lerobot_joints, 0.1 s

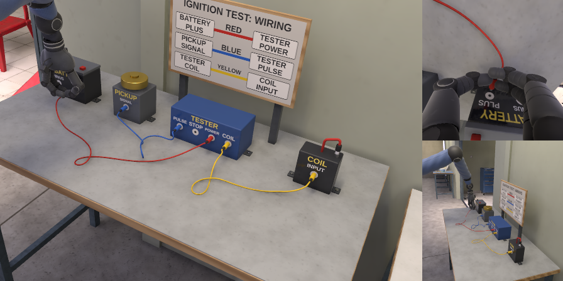R joints -35 124 11 108 -54 10 74, 673 -625 53, 9 -9 -99, 59 80 -1, 0, tips 0 -11 158, 15 1 156, -15 15 164. Torso joints 635. Base. Camera -716 -642 778, 78 -29 -55, -30 -95 8
{"j1.pos": -34.9, "j2.pos": 123.6, "j3.pos": 11.5, "j4.pos": 107.7, "j5.pos": -54.0, "j6.pos": 10.0, "j7.pos": 73.9, "grip.pos": 0, "thumb_x.pos": 0.0, "thumb_y.pos": -10.9, "thumb_z.pos": 158.4, "index_x.pos": 15.2, "index_y.pos": 1.1, "index_z.pos": 156.4, "middle_x.pos": -15.2, "middle_y.pos": 15.0, "middle_z.pos": 163.7, "t1.pos": 635.1, "forward.pos": 0.0, "left.pos": 0.0, "turn_left.pos": 0.0}

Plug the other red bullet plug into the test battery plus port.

{"j1.pos": -35.3, "j2.pos": 123.9, "j3.pos": 11.5, "j4.pos": 106.6, "j5.pos": -53.6, "j6.pos": 10.1, "j7.pos": 72.8, "grip.pos": 0, "thumb_x.pos": 0.0, "thumb_y.pos": 1.1, "thumb_z.pos": 152.3, "index_x.pos": 15.2, "index_y.pos": -2.5, "index_z.pos": 154.1, "middle_x.pos": -15.2, "middle_y.pos": -8.9, "middle_z.pos": 146.7, "t1.pos": 635.1, "forward.pos": 0.0, "left.pos": 0.0, "turn_left.pos": 0.0}
